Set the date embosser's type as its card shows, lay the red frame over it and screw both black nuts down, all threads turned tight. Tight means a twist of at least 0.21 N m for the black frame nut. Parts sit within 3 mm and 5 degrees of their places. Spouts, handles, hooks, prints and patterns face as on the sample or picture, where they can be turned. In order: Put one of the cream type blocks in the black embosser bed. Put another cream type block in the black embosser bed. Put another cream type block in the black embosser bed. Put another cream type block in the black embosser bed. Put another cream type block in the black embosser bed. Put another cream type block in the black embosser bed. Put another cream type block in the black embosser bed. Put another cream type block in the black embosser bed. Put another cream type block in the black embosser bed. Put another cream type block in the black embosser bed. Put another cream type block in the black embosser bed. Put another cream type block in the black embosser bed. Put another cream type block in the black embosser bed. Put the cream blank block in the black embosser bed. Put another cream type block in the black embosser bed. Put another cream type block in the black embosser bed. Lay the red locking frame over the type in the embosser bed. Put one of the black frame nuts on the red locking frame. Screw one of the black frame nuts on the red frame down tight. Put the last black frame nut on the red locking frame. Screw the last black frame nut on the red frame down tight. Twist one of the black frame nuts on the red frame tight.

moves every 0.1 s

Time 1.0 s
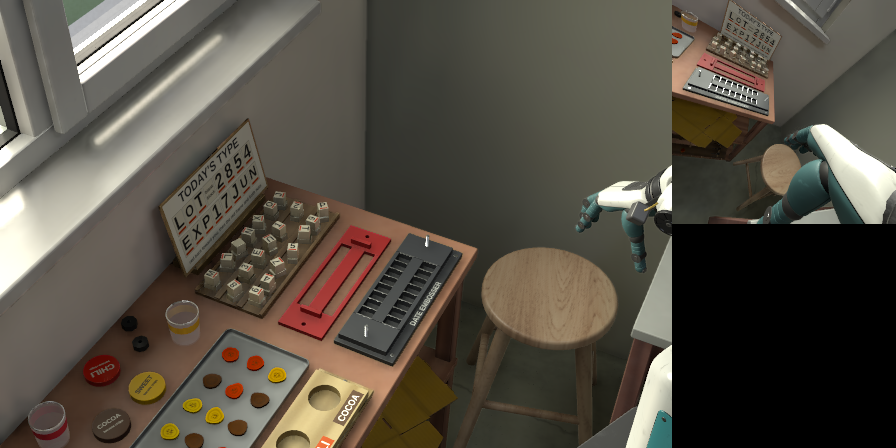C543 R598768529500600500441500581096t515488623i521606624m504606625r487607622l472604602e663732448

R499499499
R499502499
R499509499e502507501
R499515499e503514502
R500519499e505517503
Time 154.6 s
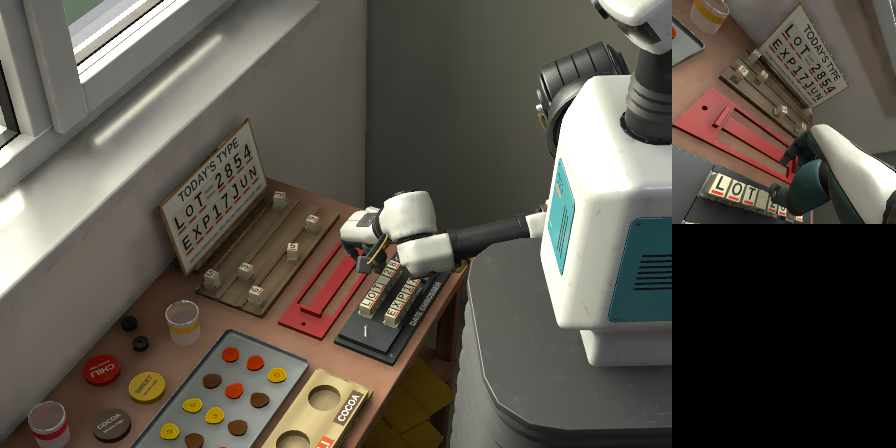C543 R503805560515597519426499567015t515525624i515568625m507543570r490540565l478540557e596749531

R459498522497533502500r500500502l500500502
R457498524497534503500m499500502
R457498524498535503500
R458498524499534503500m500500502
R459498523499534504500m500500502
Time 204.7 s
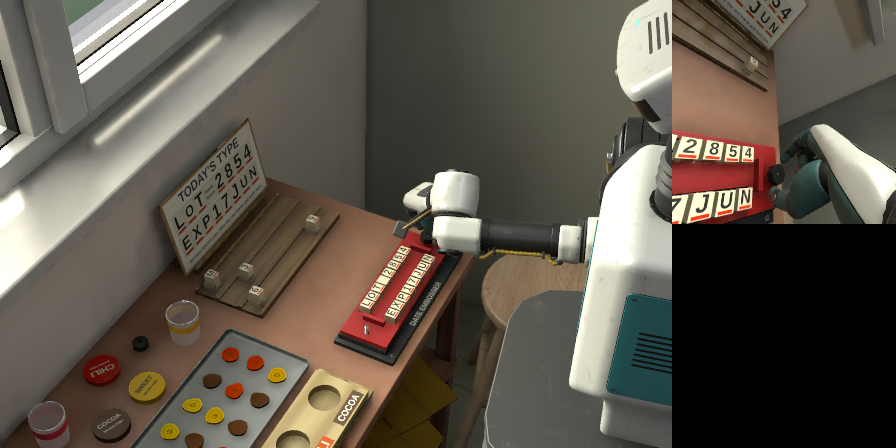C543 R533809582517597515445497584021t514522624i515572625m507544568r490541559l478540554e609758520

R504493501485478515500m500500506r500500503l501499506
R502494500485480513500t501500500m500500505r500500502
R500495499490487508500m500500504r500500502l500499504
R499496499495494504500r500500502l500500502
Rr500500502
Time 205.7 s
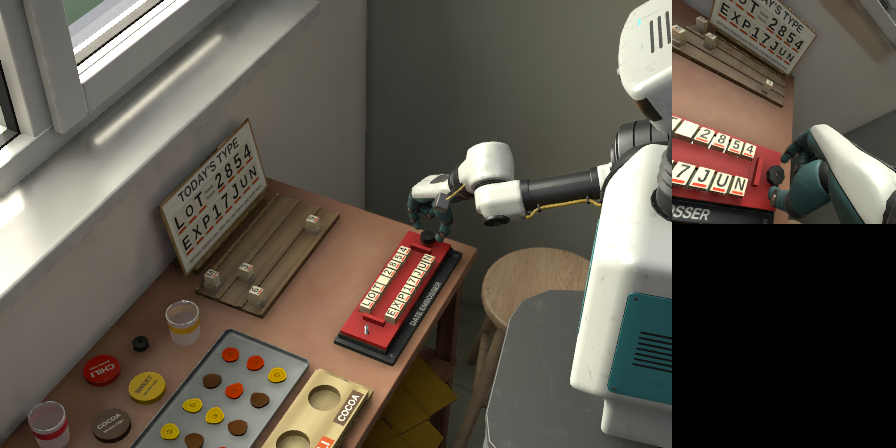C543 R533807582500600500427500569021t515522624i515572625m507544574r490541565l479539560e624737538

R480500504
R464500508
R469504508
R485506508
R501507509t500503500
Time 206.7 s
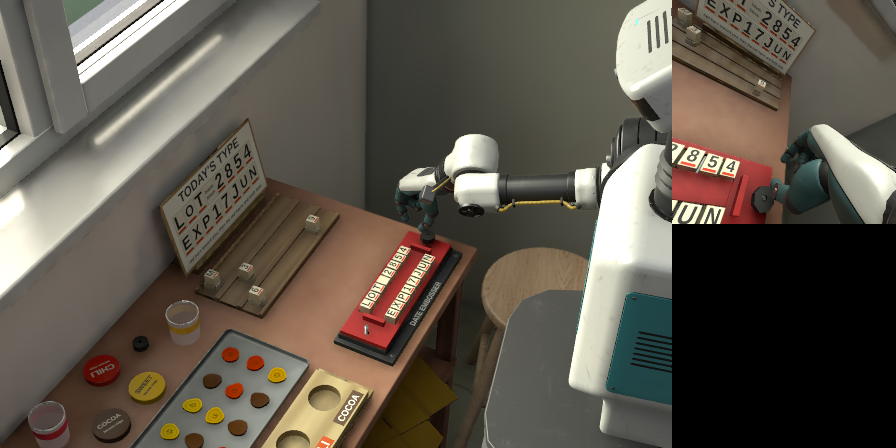C543 R529810590500600500427499569011t515532622i515572625m507544574r490540566l479539560e616743536

R513501483t496487502
R504500478t500483503
R495497478t504485502
R489494482t507492501
R484494491t504500500
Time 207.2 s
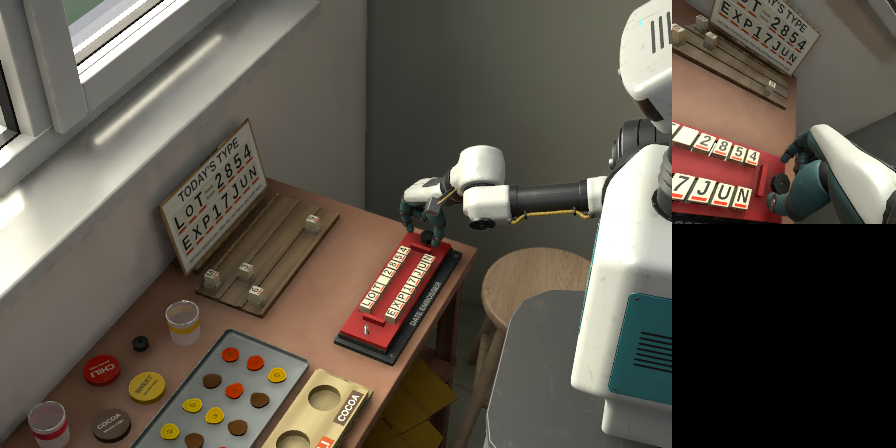C543 R529809582500600500427500569029t514514625i515572625m507544574r490540566l479539560e620743534

R481496500t502505500
R483499509t501507500
R486502515t503513500
R493502517t504521499
R500501516t503530499
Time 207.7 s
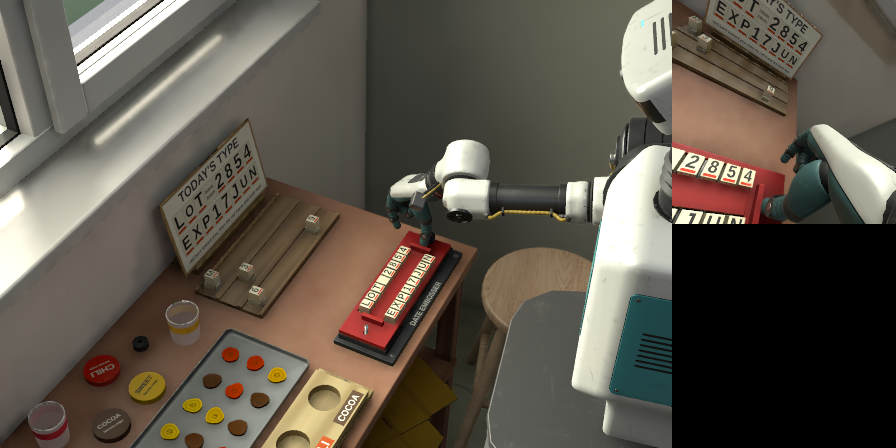C543 R524810586500600499427500569030t520513625i515572625m507544574r490540566l479539560e612748532

R510501515t499526497
R518501511t495515497
R520499501t497505499
R517498491t498496501
R509498484t499489502
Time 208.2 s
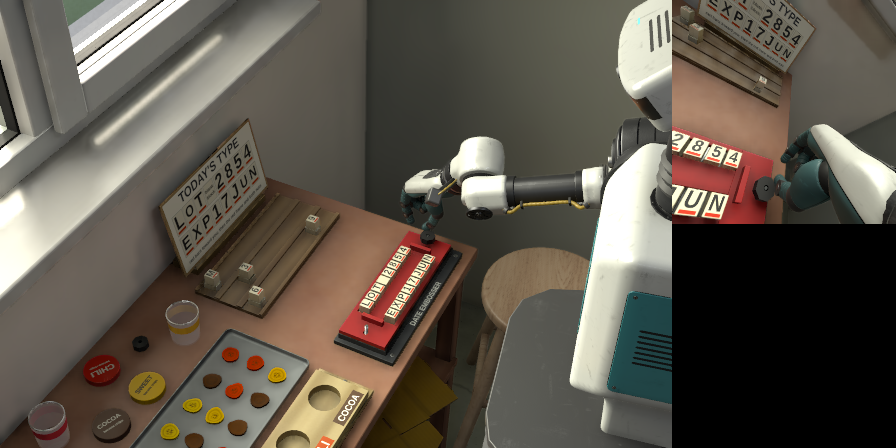C543 R531810589500600500427500569006t514537621i515572625m507544574r490540566l479539560e619742537

R501499480t501483503
R494497478t504480504
R489495479t510480504
R482493488t514489502
R480494499t506499500
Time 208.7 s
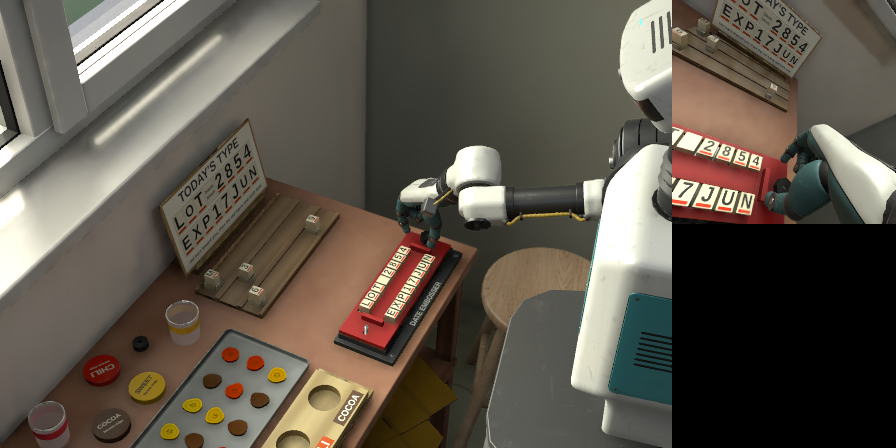C543 R527809581500600500427500569030t517513625i515572625m507544574r490540566l479539560e619745533

R483499510t500505500
R488504515t498507500
R496505515
R505505513t498506499
R513502512
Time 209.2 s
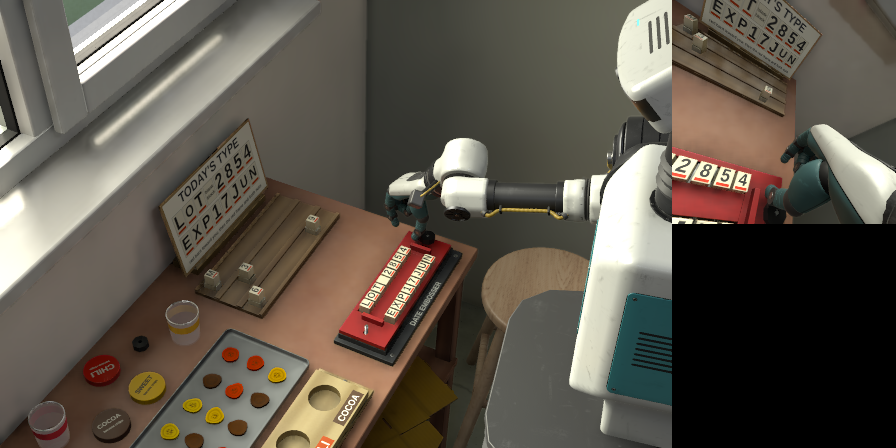C543 R524810588500600500427500569020t519523624i515572625m507544574r490540566l479539560e612748533

R519500510t495501499
R521500501t495497500
R520500491t494492501
R512500483t496488502
R503500478t500485503
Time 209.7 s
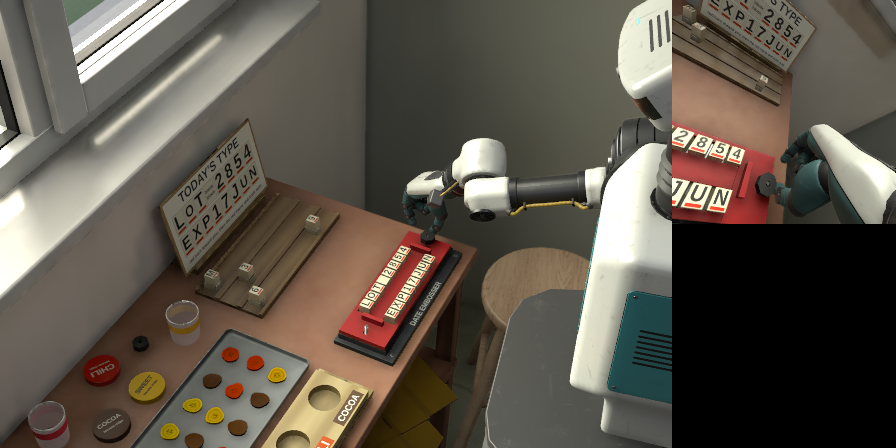C543 R532810587500600500427500569018t508525623i515572625m507544574r490540566l479539560e620741536

R495497478t504486503
R489494482t507492502
R484493491t506499500
R481495500t502505499
R483499509t501506499
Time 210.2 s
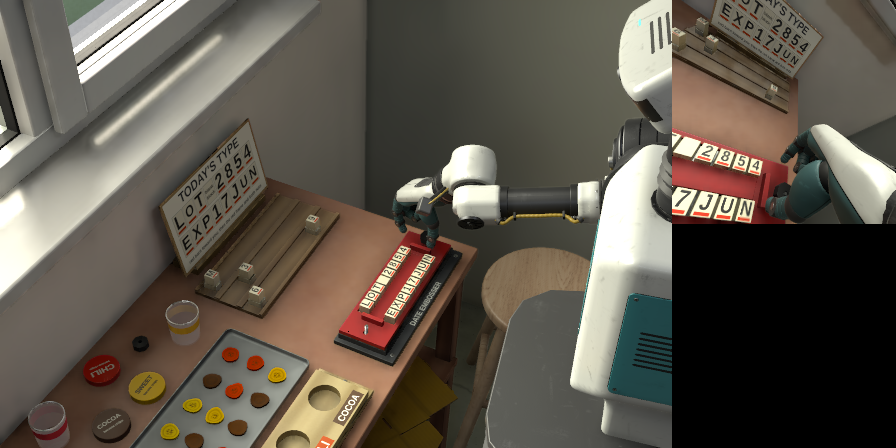C543 R526809582501600500427500569036t512507625i515572625m507544574r490540566l479539560e617746532

R486501515t503513499
R493502517t504521499
R500502516t504529499
R510502514t499524498
R518501511t496513498
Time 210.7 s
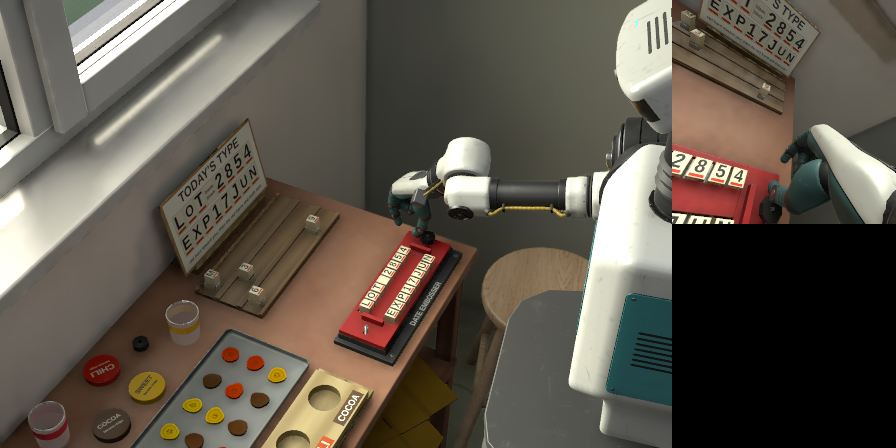C543 R526811589500600500427500569013t518530623i515572625m507544574r490540566l479539560e613747534

R520499502t497505499
R518498491t497499500
R509498483t498494501
R502499480t499488503
R494497479t503483505
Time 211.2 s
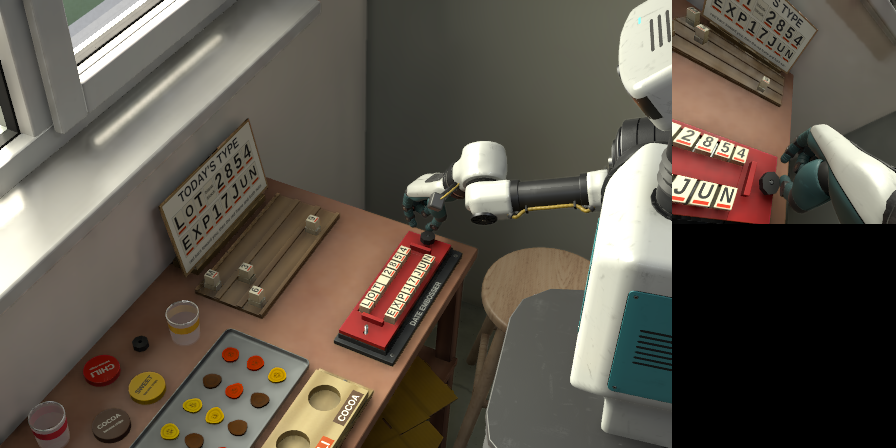C543 R531810586500600501427499568003t505540619i515572625m507544574r490540566l479539560e620742536

R490495480t507478506
R484496485t513476506
R480497494t516485503
R485498501t512491501
Rt502503500
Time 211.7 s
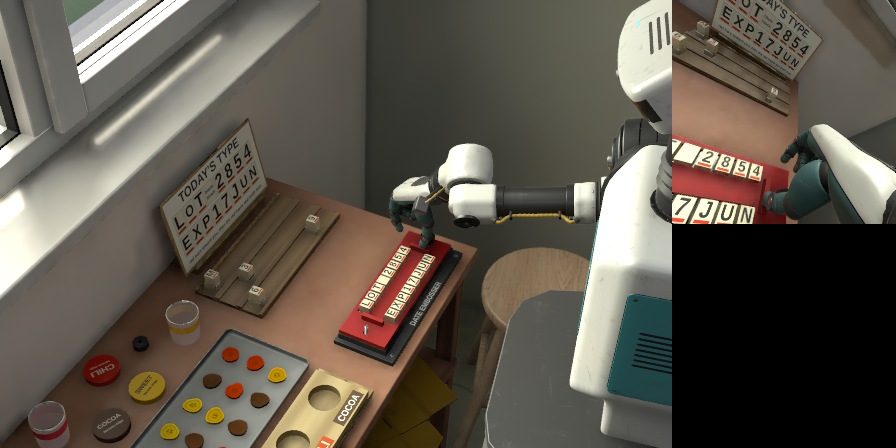C543 R525808582500600500427500569030t520513625i515572625m507544574r490540566l479539560e616747532

Rt497507499
hold
Rt497504499
hold
R498499500
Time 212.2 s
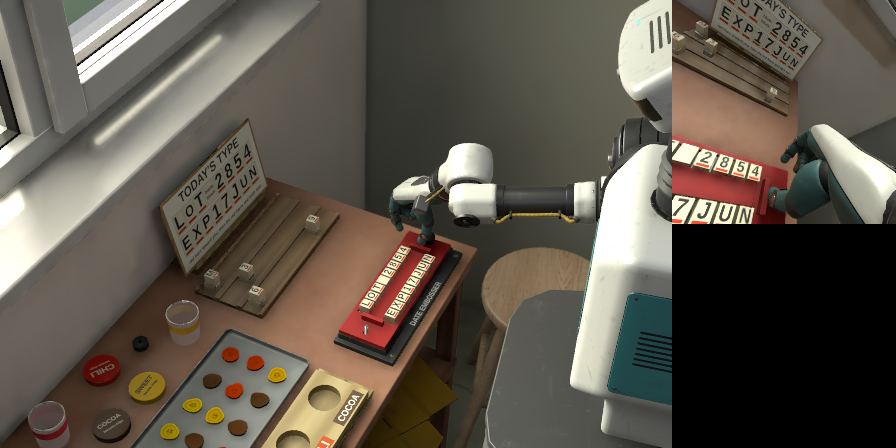C543 R525808582500600500427500569022t515521624i515572625m507544574r490540566l479539560e616747532

R495502506
R493504513
R497505515
R504504513
R513501511
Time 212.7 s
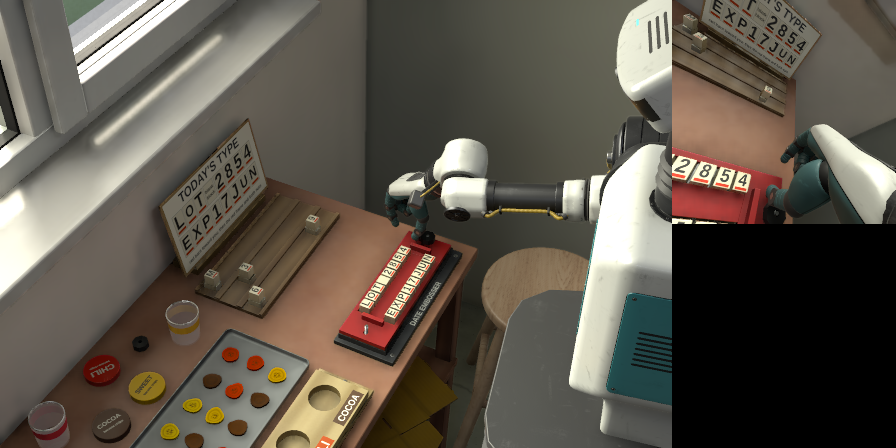C543 R524810588500600500427500569020t518523624i515572625m507544574r490540566l479539560e612748533

R519500510
R521500502t496496501
R520501491t495492501
R513501482t496488502
R504500478t500484502
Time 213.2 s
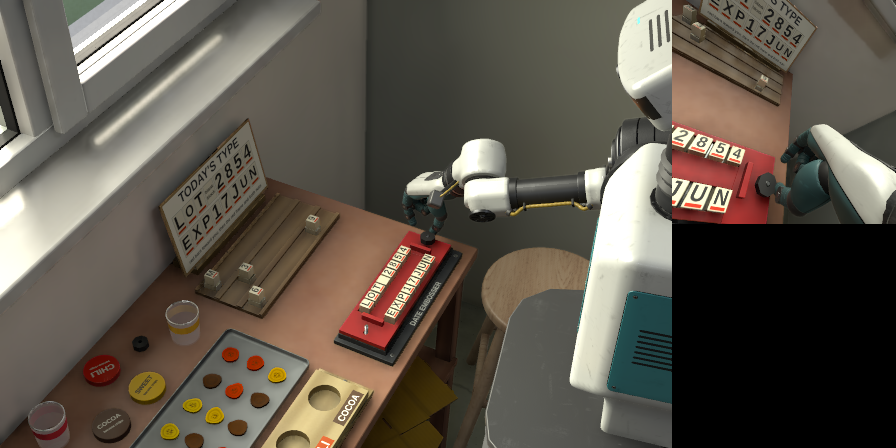C543 R532811587500600500427500569018t508525623i515572625m507544574r490540566l479539560e620741536

R495497478t504486502
R489493482t507492501
R484492491t505500501
R481494500t502505500
R483499509t501506500
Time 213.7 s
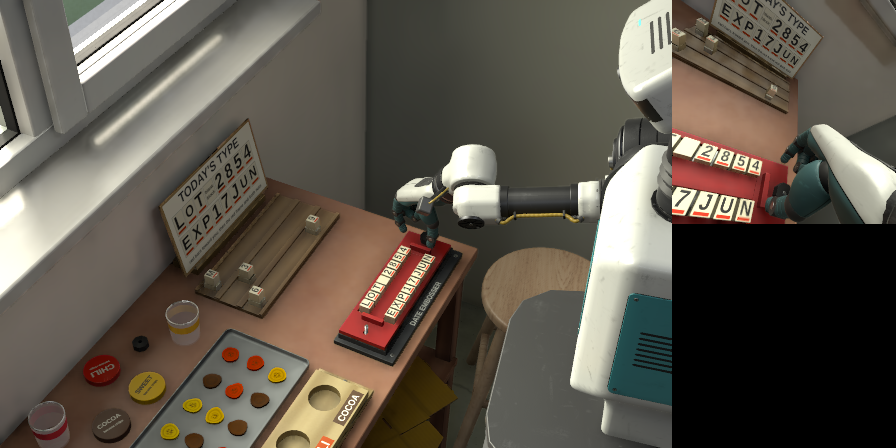C543 R526809582501600500427500569036t512507625i515572625m507544574r490540566l479539560e617746533

R486502514t503513499
R493503516t504521499
R500503516t504529498
R510503515t500524497
R518501512t496513497
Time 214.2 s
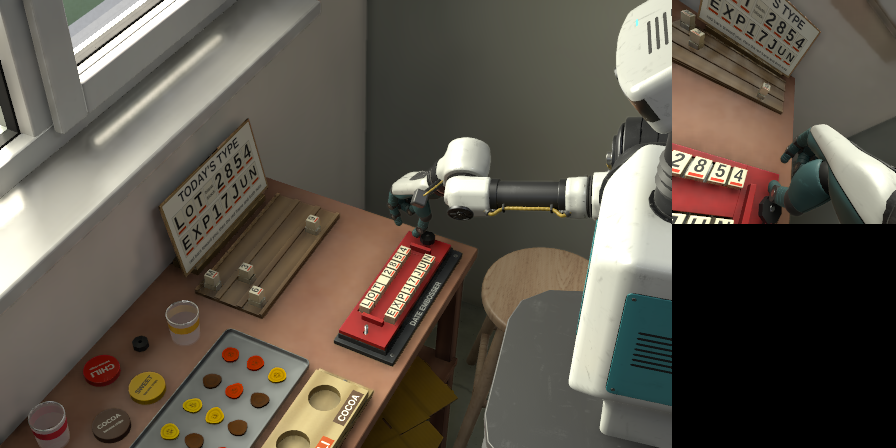C543 R526811589500600500427500569013t518530622i515572625m507544574r490540566l479539560e613747534

R520499501t497503500
R517498491t497496501
R509499483t498491502
R502499479t500485503
R494497478t503482504
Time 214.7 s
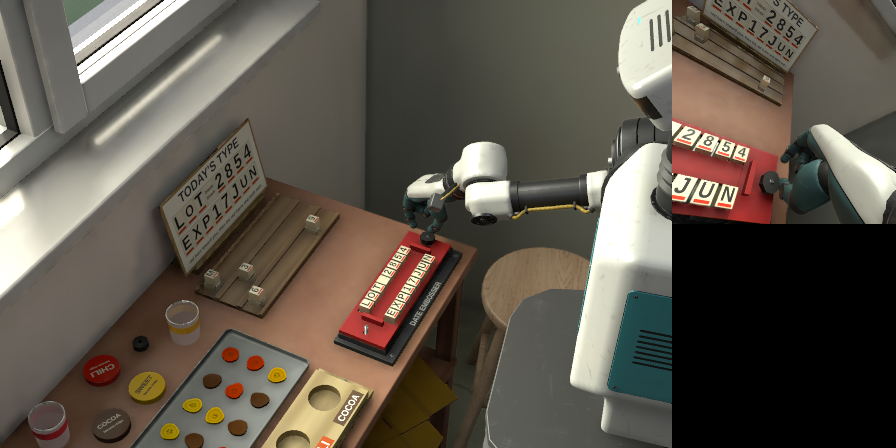C543 R532810586501600501427500568010t504533621i515572625m507544574r490540566l479539560e620742535

R489494480t509479505
R483493487t514485504
R479494498t513495501
R482499509t502503500
R487504515t499507499
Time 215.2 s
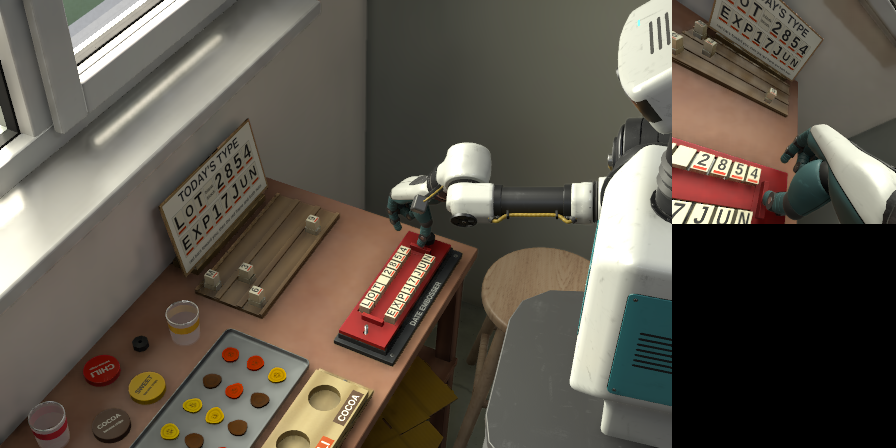C543 R524809584500600500427500569029t518515625i515572625m507544574r490540566l479539560e615748532

R497506516t497507499
R506507513t497508499
R513505512
R518501510t495501500
R521500502t493497500
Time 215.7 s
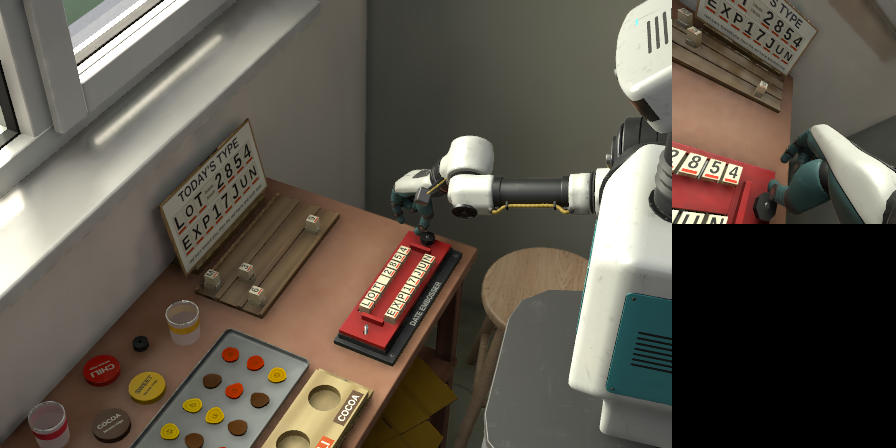C543 R527811590500600500427500569013t518530623i515572625m507544574r490540566l479539560e614746535

R520500491t493493501
R513500483t495488502
R503499478t500485503
R494496478t503487502
R489492482t507493501
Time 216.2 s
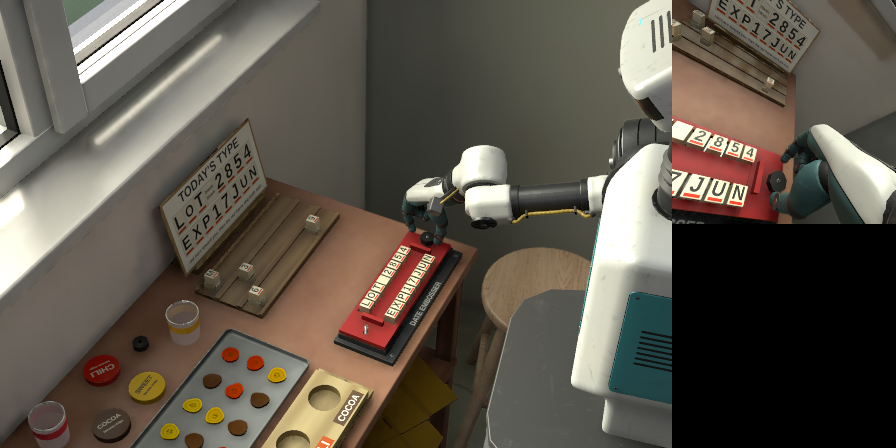C543 R530810583500600500427500569026t511517625i515572625m507544574r490540566l479539560e620743534

R484492491t506499500
R481494500t503504500
R483499509t501505500
R488503514t503506500
R497505515t501503499
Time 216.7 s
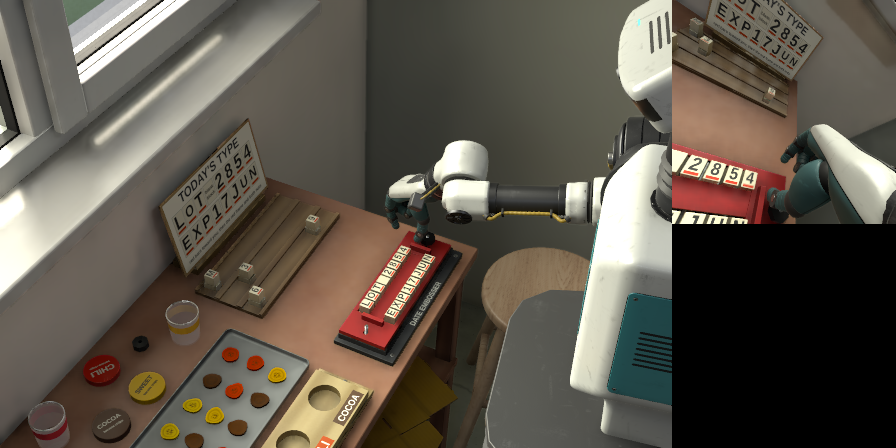C543 R523809585500600500427500569023t515520625i515572625m507544574r490540566l479539560e613748532

R505505513
R512502511
R518500510t497498500
R521496507t495496501
R521493499t494492501
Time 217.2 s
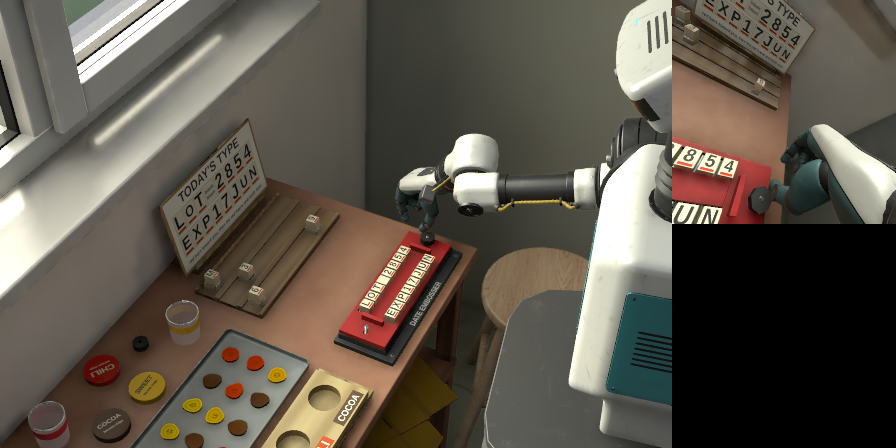C543 R529810591500600500427500569016t516527623i515572625m507544574r490540566l479539560e616743536

R516491481t495489502
R509489467t498494501
R504492473t501499500
R501495488t502502500
hold
